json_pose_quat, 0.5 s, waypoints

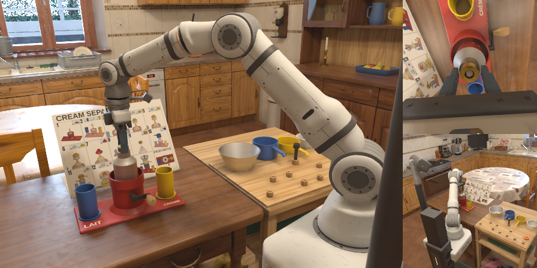R 632 296 216, 0 0 -100, -96 27 0, 40. Base. Camera -256 676 582, 75 -57 -33, -61 -79 -3
{"arm": {"position": [0.632, 0.296, 0.216], "rotation": [0.001, -0.605, 0.797, 0.000], "gripper": 0.040}, "base": [0.000, 0.000, 0.000]}

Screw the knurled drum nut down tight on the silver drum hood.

{"arm": {"position": [0.633, 0.296, 0.216], "rotation": [0.002, -0.926, 0.377, 0.005]}}
